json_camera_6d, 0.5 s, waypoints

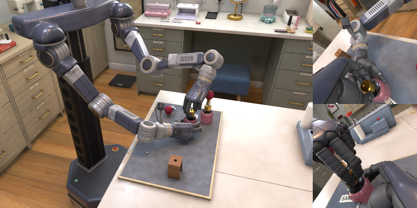R 147 81 1139, 38 -17 91, 92 22 -34, 50, tips 15 14 124, 23 80 125, 6 79 125, -10 43 56, -22 41 51. L 151 32 1114, 1 83 56, 66 -43 62, 22, tips 15 -28 124, 24 -65 125, 6 -65 125, -11 -43 56, -22 -42 51. Base. Camera 767, -1 -83 -56
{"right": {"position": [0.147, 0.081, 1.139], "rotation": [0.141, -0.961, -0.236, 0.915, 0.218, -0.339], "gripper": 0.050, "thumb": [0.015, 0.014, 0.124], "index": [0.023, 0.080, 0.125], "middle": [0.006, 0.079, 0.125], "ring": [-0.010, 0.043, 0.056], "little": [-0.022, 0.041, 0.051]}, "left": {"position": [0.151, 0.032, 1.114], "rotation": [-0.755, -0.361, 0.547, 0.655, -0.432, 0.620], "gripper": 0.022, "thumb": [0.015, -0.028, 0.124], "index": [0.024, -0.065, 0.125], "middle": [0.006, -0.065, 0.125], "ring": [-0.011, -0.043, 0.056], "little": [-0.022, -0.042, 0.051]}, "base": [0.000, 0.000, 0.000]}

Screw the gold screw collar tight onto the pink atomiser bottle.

{"right": {"position": [0.147, 0.082, 1.139], "rotation": [0.140, -0.962, -0.236, 0.916, 0.216, -0.338], "gripper": 0.036, "thumb": [0.020, 0.061, 0.108], "index": [0.021, 0.054, 0.119], "middle": [0.005, 0.055, 0.117], "ring": [-0.010, 0.042, 0.056], "little": [-0.021, 0.041, 0.052]}, "left": {"position": [0.150, 0.032, 1.115], "rotation": [-0.850, -0.295, 0.438, 0.528, -0.481, 0.700], "gripper": 0.027, "thumb": [0.015, -0.024, 0.124], "index": [0.024, -0.068, 0.125], "middle": [0.007, -0.068, 0.125], "ring": [-0.011, -0.043, 0.056], "little": [-0.021, -0.041, 0.051]}, "base": [0.000, 0.000, 0.000]}
